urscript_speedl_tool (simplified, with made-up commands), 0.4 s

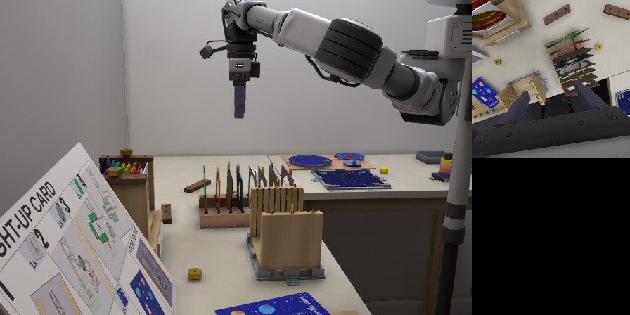R 11 156 1107, 0 100 0, 6 0 100, 87. Base. Camera 454, 0 24 97, 100 -1 0

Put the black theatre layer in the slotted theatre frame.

speedl(in_tool([0.016, 0.052, 0.044, 0.00, 0.00, -0.70]), a=5)
rq_move(185)
set_base([0.000, 0.000, 0.000])
